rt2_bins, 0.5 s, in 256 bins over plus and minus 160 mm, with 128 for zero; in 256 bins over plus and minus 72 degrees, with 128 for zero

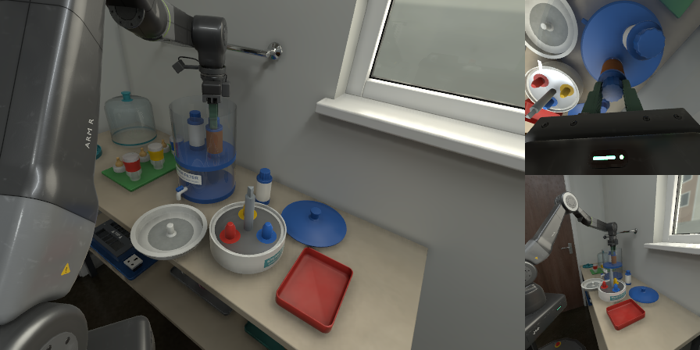R 389 544 993, 0 0 -100, 30 95 0, 31. Base. Camera 230 -166 1297, 35 76 -55, 93 -37 8

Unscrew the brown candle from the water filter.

0 128 128 128 128 127 111 147 128 128 128
